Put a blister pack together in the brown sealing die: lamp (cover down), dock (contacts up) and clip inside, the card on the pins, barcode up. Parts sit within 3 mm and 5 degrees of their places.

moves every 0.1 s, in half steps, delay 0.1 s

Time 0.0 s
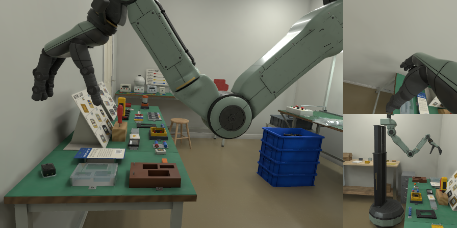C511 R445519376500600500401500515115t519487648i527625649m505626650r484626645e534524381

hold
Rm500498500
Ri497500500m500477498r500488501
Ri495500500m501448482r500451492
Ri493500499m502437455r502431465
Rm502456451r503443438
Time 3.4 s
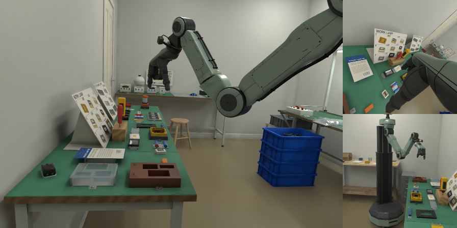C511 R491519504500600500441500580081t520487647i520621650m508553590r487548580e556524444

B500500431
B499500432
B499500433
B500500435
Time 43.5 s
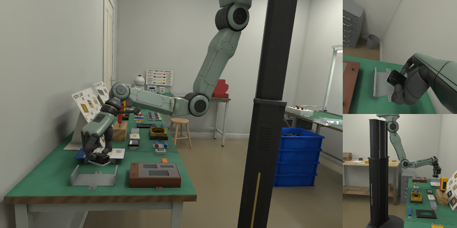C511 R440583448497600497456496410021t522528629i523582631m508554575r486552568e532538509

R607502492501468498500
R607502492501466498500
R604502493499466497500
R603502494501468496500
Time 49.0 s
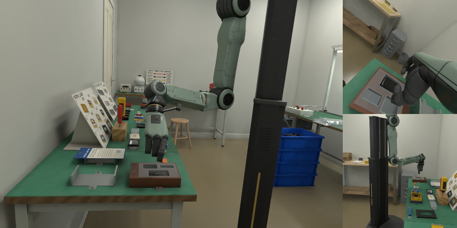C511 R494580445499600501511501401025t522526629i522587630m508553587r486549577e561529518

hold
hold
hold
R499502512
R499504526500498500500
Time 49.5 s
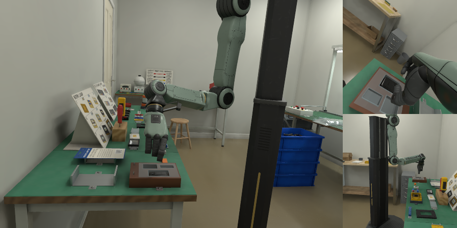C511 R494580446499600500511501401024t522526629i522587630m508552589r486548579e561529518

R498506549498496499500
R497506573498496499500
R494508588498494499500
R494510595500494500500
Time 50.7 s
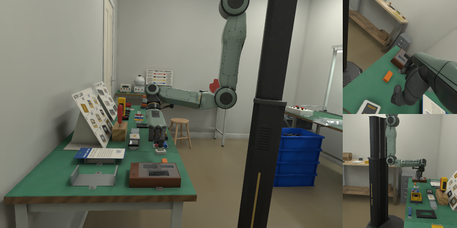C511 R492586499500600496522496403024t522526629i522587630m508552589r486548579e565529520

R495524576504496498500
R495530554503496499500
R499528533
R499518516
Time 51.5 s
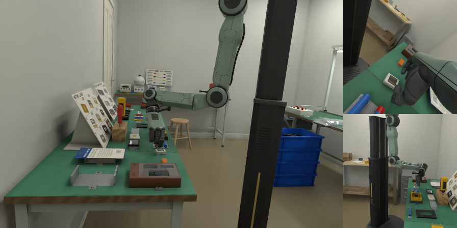C511 R491593519501600496526496404024t522526629i522587630m508552589r486548579e558529522

hold
R506508499
R512516501
R513526502500498500500
R512532501
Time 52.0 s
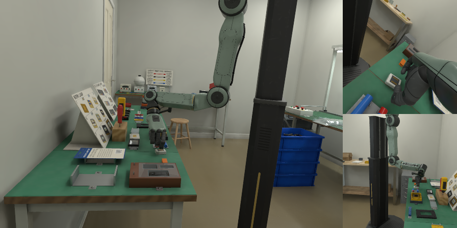C511 R492595519501600496526496404024t522526629i522587630m508552589r486548579e559529522

R507528500
R502518501
R500508500
R500502500
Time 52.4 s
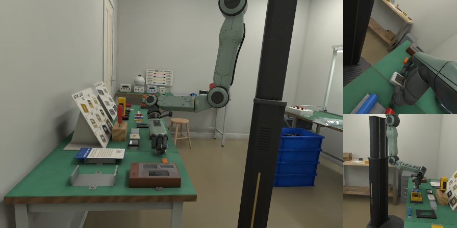C511 R493601519501600496527496404024t522526629i522587630m508552589r486548579e559529522

Rt500502500i500498500
Rt500505500i501495500
hold
Ri501495500
Rt500498500i500499500
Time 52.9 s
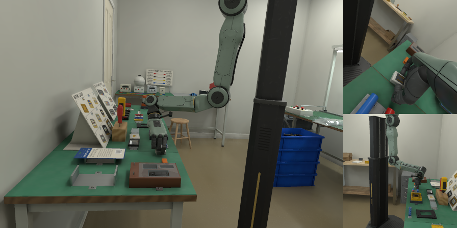C511 R493601519501600496527496404019t522530629i523583631m508552589r486548579e559529522

Rt500501499i500497499m500500499r500500499
Rt501505497i501494497m500500496r500500497
Rt501508497i501492497r500500496
Rm500500496r500500496
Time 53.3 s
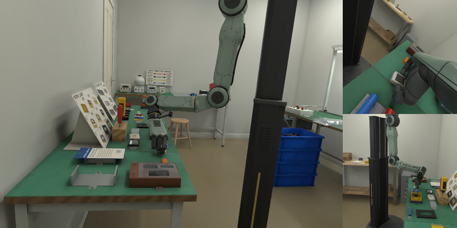C511 R493601519501600496527496404018t523530628i523581630m508552588r486548578e559529522

Rt500508498i501491498m500500496r500500497
Rt500509498m500500496r500501497
Rm500500496r500501497
Rm500500496r500501497
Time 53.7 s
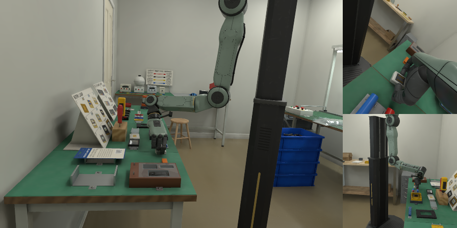C511 R493601519501600496527496404017t523530629i523580630m508552583r486548574e559529522

R500498500m500500496r500501497
R500490500
R500476500502500501500m500501498r500501498
R501452498
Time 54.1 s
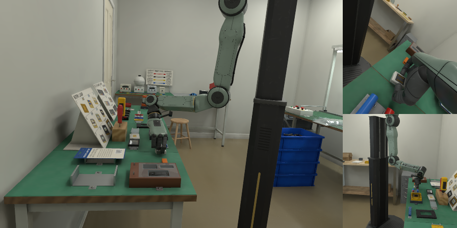C511 R493600519501600496527496404017t522531629i523580631m508552577r486550569e559529522

R499436490502500504500m500502499r500502498
R495444461502502504500
R492462430500506500500
R487482412498506499500
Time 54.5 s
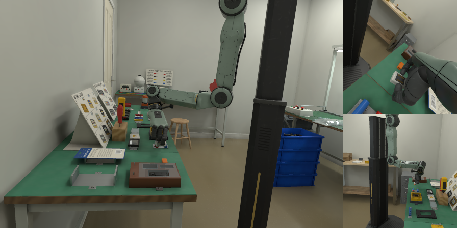C511 R493589515498600498526499404018t522531629i523580631m508554576r486552567e563529520

R487496405498506499500
R488500403497508501500
R488500403496508499500
R487500402496506499500
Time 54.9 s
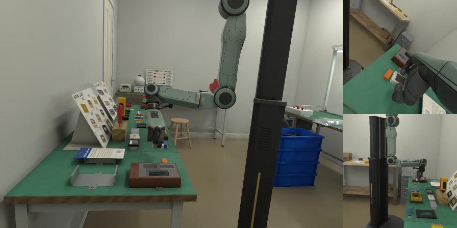C511 R490586495499600499521499402018t522531629i523580631m508554576r486552567e565529520

R487500402496506499500
R487500405496508499500
R487502409496508499500
R491510424496506499500
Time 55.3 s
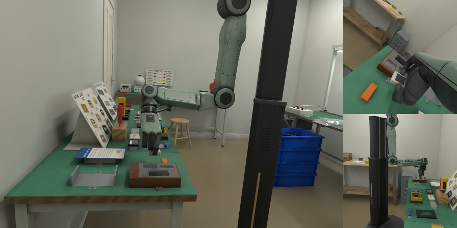C511 R487586473500600498516498401018t522531629i523580631m508554576r486552567e562529520

R494518441496504499500
R494518462
R497514479497502501500
R498508492
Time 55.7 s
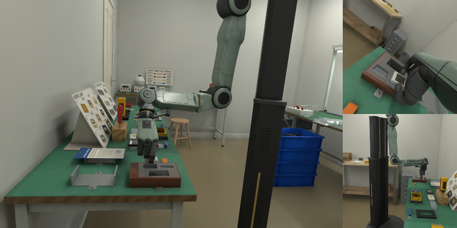C511 R486589460501600497514497401018t522531629i523580631m508554576r486552567e557529518

hold
hold
hold
hold
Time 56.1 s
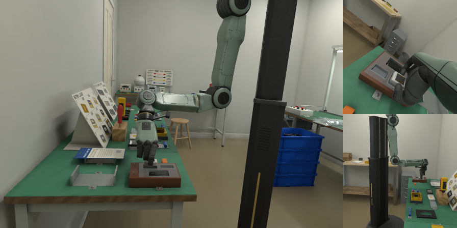C511 R486590459501600497513496401018t522531629i523580631m508554576r486552567e557529518

R500504500499502502500
R500510500499504502500
R499512502
R499514502
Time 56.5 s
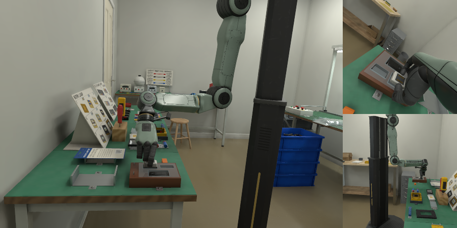C511 R486592459500600496512496401018t522531629i523580631m508554576r486552567e558529518

R500512500
R500510500
hold
R500502500
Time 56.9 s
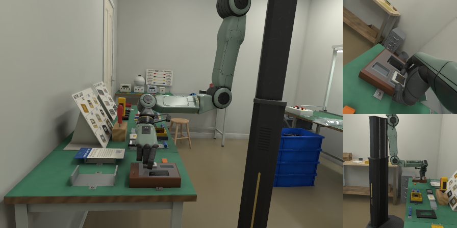C511 R485594459500600496511496401018t522531629i523580631m508554576r486552567e558529518

hold
hold
Rt501504498i501495498
Rt499500500i500499500
Rt500499500i500501500
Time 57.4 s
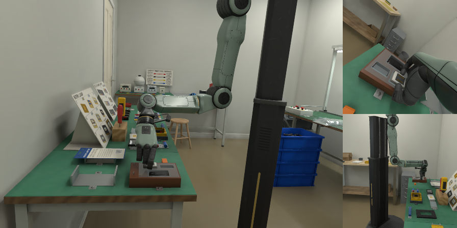C511 R485594459500600496511496401018t523531629i523581631m508554576r486552567e558529518

hold
Rt500498500i500501500
Rt500498500
Rt500496501i500503500
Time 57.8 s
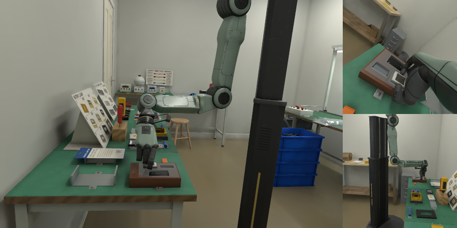C511 R485594459500600496511496401020t522529628i523582631m508554576r486552567e558529518

hold
Rt500496501i499503500
Ri500501500
Ri500499500
Ri500499500
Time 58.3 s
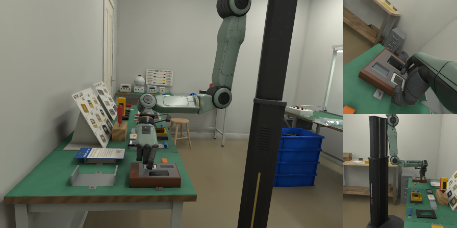C511 R485594459500600496511496401025t522526629i522586631m508554576r486552567e558529518

Rt500499500m500498514r500496513
Rt500502500m500499510r500497509
Rm500500507r500499507
R500496500t499497500i499505499m500500504r500500504
R502486501t497493504i499509503
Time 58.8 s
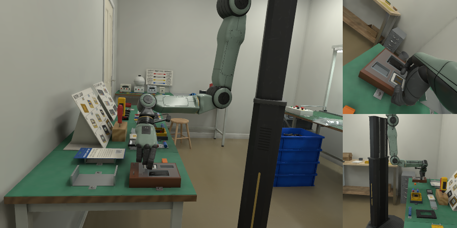C511 R485594459500600496511496401023t522527628i522585631m508553586r486549577e558529518

R505476513t499494504i499507503
R513470535i499502502
R523474559
R530488578503498499500i500499500
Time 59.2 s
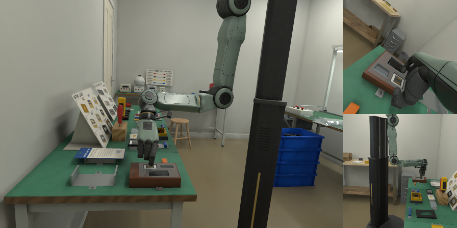C511 R487589462500600496511496401033t521521632i521593633m508552590r486549580e561529519

R533500587503496499500
R532506589t500500499
R527518574
R519530554503498499500
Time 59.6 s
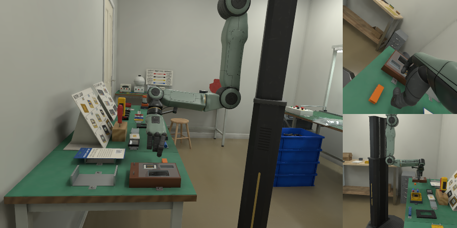C511 R494588481499600496513496401033t521520632i521592633m508552590r486549580e570529521

R513534535
R505526518
R502516508
hold
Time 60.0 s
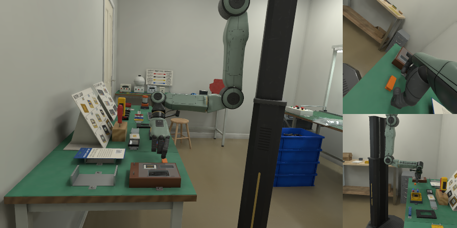C511 R497595489500600496514496401033t521520632i521592633m508552590r486549580e573529520

hold
hold
hold
hold
R506506502501500498500
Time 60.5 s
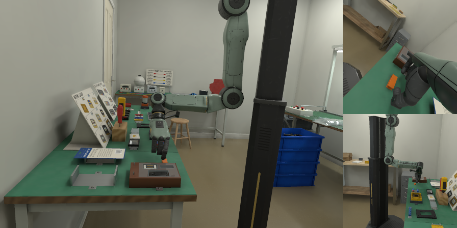C511 R497595490500600497514497401033t521520632i521592633m508552590r486549580e573529520

R511514502
R513526502501502498500
R512532501
R506528502
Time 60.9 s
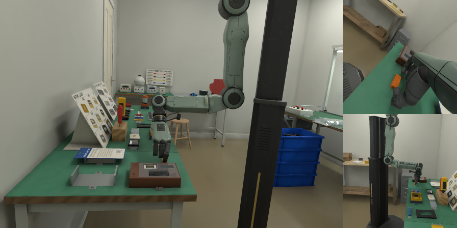C511 R499600490501600498513498401033t521520632i521592633m508552590r486549580e574529520

R502518501
R500508500
Rt500500501
hold
Rt501504497i501497497
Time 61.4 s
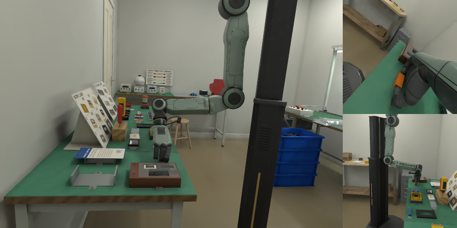C511 R499603490501600498513498401032t521521631i521592633m508552590r486549580e574528520

Rt501505497i501495497
hold
R500500500t500503500i500496500
Rt499498501i500499499r500500499
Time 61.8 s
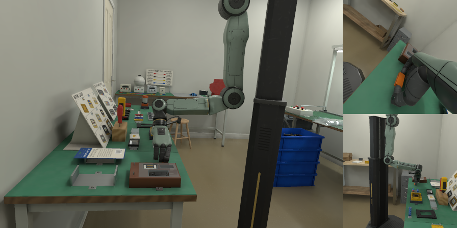C511 R499603490501600498513498401027t522525629i522588631m508552590r486549580e574529520

Rt500501501i501497499m500500497r500500497
Rt500503500i501496498m500499496r500500496
Rm500500496r500500496
Rt501505497i500495499m500500496r500500497
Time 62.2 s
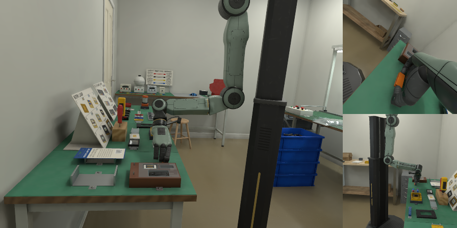C511 R499603490501600498513498401026t522524630i523586630m508552587r486549577e574528520

Rm500500496r500500497
Rt501505498m500500496r500501497
Rm500500496r500501497
Rm500500496r500501497
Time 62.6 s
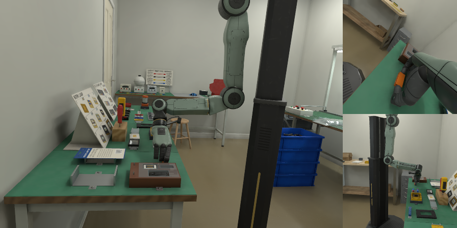C511 R500603490501600498513498401026t522525629i522586630m508552581r486549573e574529520

R500494500
R500482500502500501500m500501497r500501497
R499460497504502501500
R501434496506502499500
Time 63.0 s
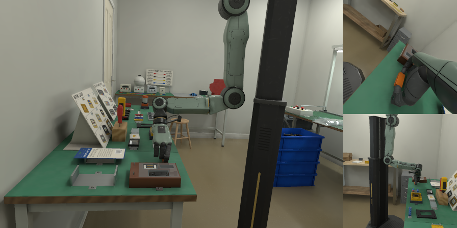C511 R499601490501600498513498401026t522525629i522586630m508553578r486550570e574528520

R500434493508510498500m500501499r500501499
R498458484512522496500
R500482478513530495500
R501496477515532496500
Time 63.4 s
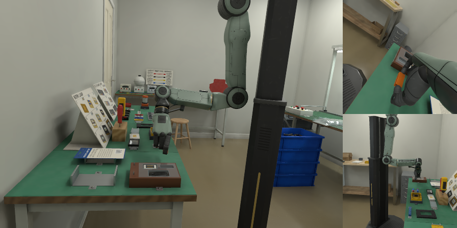C511 R500588488503600507501507400027t522525629i522586630m508554576r486552568e578528521

R501500477514534497500
R501498477512534496500
R501500477511532495500
R500500478508532496500
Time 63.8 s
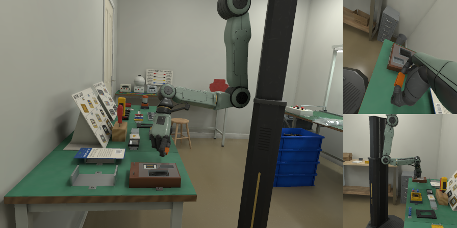C511 R500588483509598516476518405027t522525629i522586630m508554576r486552568e581528524

R500500478505534496500
R500500478504536498500
R500500478503536499500
R502500479502536501500
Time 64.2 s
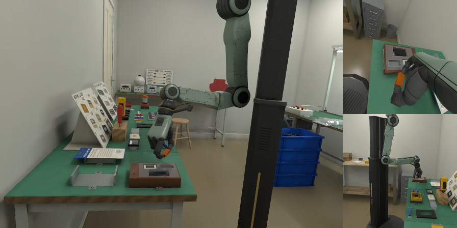C511 R500588478517597517452523416027t522525629i522586630m508554576r486552568e581527526

R502500479499534502500
R505500479497534505500
R505500479494534508500
R503500481495534511500
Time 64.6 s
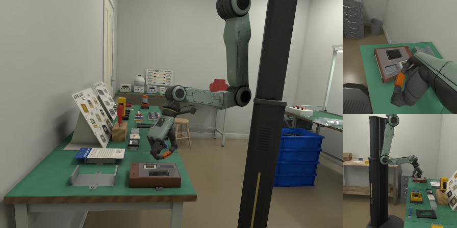C511 R501588474519597513433522429027t522525629i522586630m508554576r486552568e584527530

R505500482495534511500
R505500482494534513500
R505500482495532514500
R505500482495532514500
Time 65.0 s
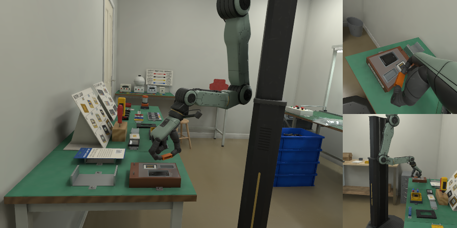C511 R502588469513599504415513449027t522525629i522586630m508554576r486552568e587525537

R503504481495532514500
R505510479498532513500
R503512481498530511500
R502514482499526509500
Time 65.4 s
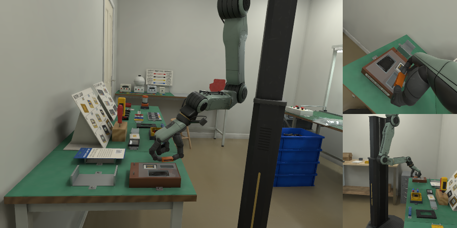C511 R502590464502600500403502474027t522525629i522586630m508554576r486552568e584524543

R502512487498520506500
R503510492501512503500
R502506497500506500500
hold
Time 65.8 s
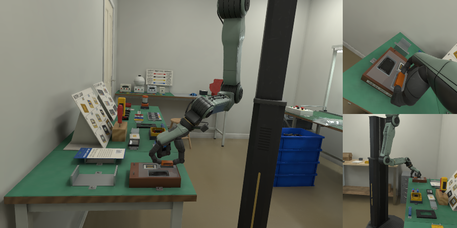C511 R502592462498600500401498487027t522525629i522586630m508554576r486552568e579525543

hold
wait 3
R498502499501502498500
R498506499502502497500
R498510499
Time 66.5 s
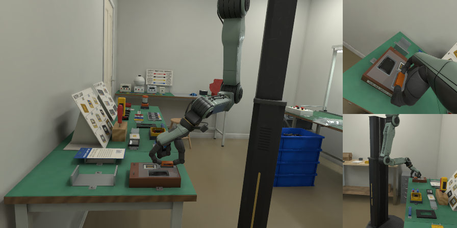C511 R503592462498600499401498488027t522525629i522586630m508554576r486552568e578525542

R500512500499500497500
hold
hold
Rt500504498i501497500
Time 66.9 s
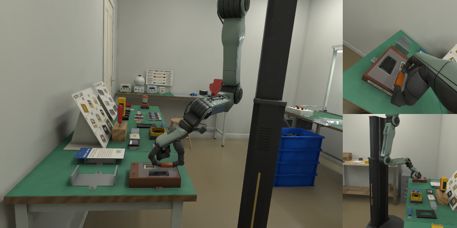C511 R502594462501600500401501488027t522525629i522586630m508554576r486552568e578526541

R499500502t500501499i500499500
Rt500499500i500501500
hold
Rt500499500i500501500
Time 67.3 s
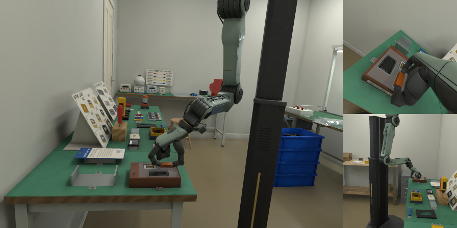C511 R502594462501600500401501488028t522524629i522587630m508554576r486552568e578526541

Rt500498500
Rt499496502i499503502
Ri499503502
Rt499497502i499504502
Rt499497503i499504503
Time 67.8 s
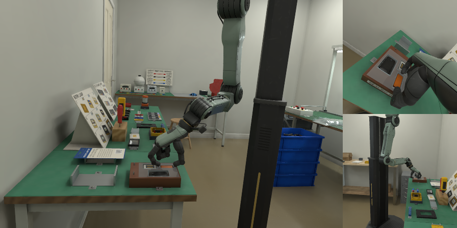C511 R502594462500600500401500488032t522521631i522589631m508554576r486552568e578526541

R500502500t498496504i498506505m500499505r500498505
R502502501i498506506m500498509r500497508
Rt497497504i498506505m500498509r500497508
Rm500500507r500499506
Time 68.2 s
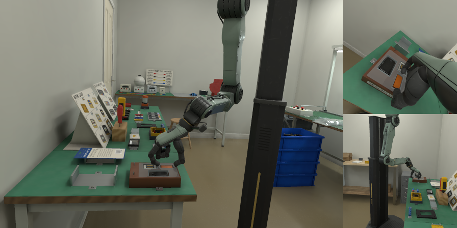C511 R502593461500600499401500488034t520519634i521591634m508553581r486549572e578526541

Ri499506503m500500505r500500504
Ri499506502
hold
Rt501498500
R501510503i499505501r500500501
R501502503
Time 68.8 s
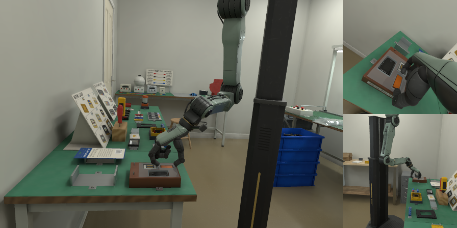C511 R502592461500600499401500488034t519519635i521593637m508552589r486548579e578526542

R501490503t501498500i499505501
R499476502t501500499
R499468502t501501499i500498499
R500474500t501502499i501496498
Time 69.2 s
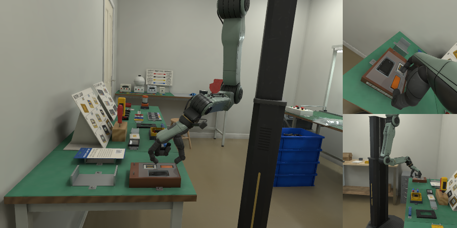C511 R502589462500600500401500488038t520518635i520598638m508552589r486548580e578526542

R501484498i501496498
hold
hold
hold
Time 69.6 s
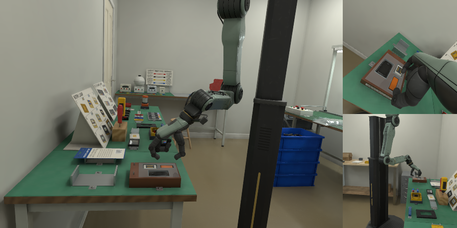C511 R502586462501600500401500488034t521520634i521593635m508552589r486548580e579526542

hold
Ri500500501
Rt501495506i499506507
Rt501485512i498517513
Rt498476513i499524512
Rt500476507i501522504
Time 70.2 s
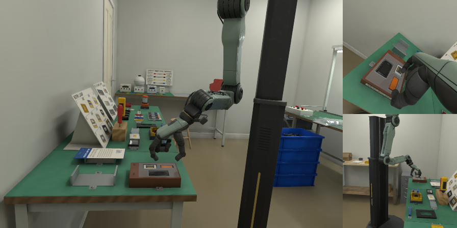C511 R502586462501600500401501488040t522516638i520598641m508552589r486548580e578526542

Rt500483501i501512499
Rt499492499
hold
hold
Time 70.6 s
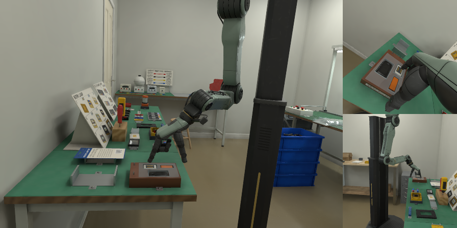C511 R502586462501600500401501488081t521488648i520623649m508552589r486548580e578526542

R499486502t500502501i500497501
R499474502500498500500t500506501i500493501
R492470504501488496500t500509501i500490501
R487474508503476492500t500511501i500490500
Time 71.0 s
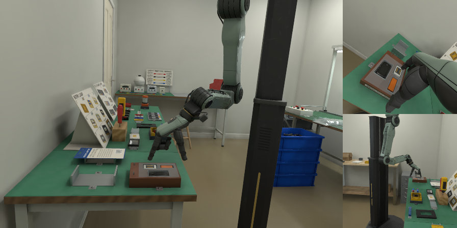C511 R502583462501600500401501488078t520489648i520619650m508552589r486548580e579525542

R482484509504470491500i500491500
R481494511505466489500t500506500i500490500
R479500513506466487500t500503498i500490500
R479500513506466487500t499503498i499490500
